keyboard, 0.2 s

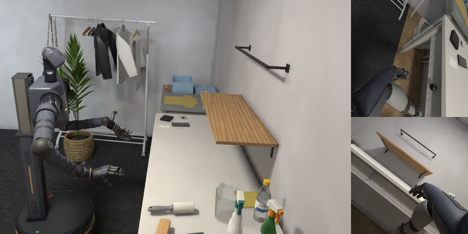R -288 955 1489, 70 70 14, 68 -72 14, 90, tips 15 -6 124, 21 99 125, 4 99 125, -13 99 122, -28 100 105. L -291 956 2114, 94 29 -19, 7 -69 -72, 90, tips 15 6 124, 21 -99 126, 4 -99 126, -12 -99 121, -28 -100 105. Base. Camera 1042, 2 35 94, 100 -6 0

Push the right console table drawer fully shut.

esc
